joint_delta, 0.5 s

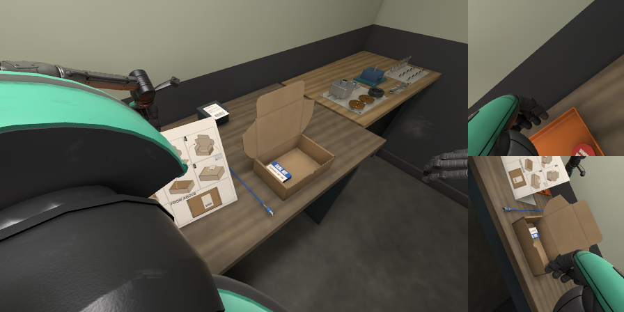R joints 56 14 -22 61 70 -93 -91, 588 -99 247, 29 16 -94, -29 95 8, 88, tips 15 -4 124, 21 98 126, 4 98 125, -12 99 122, -28 99 105. L joints 59 105 -88 92 54 -55 90, 270 719 158, -1 1 -100, -13 -99 -1, 77, tips 15 0 125, 21 -93 126, 4 -93 126, -13 -94 122, -26 -91 109. Torso joints 412. Base. Head 46 46. Camera 60 58 613, 48 50 -72, 72 -70 -1

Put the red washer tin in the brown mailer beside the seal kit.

R500500500499500500500501t500500500m500501500r500500500l500500501 L464437449446462563574492t500496500i500504500m500504500r500505500l499501500 B500500500
